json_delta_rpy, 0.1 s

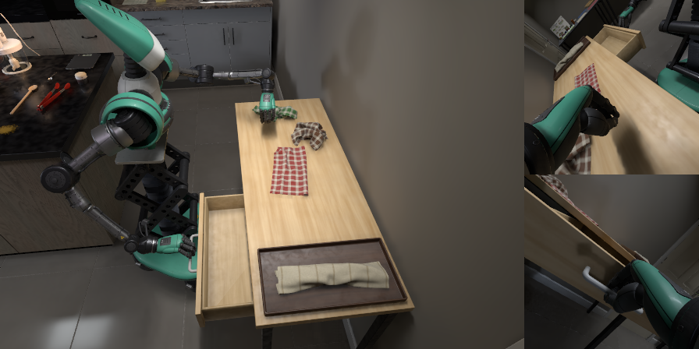R 157 -431 773, 57 -1 -82, 82 0 57, 3, tips 15 37 124, 20 55 127, 4 55 126, -12 57 122, -28 52 110. L 522 161 949, -1 0 -100, 18 98 0, 0, tips 14 -42 123, 22 -51 126, 4 -50 125, -12 -51 122, -28 -53 109. Base. Camera 354 -1139 1863, 9 71 -70, 99 -12 0

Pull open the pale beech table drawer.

{"right": {"position": {"x": -2.6, "y": -0.1, "z": 0.0}, "grip": 0.00}}
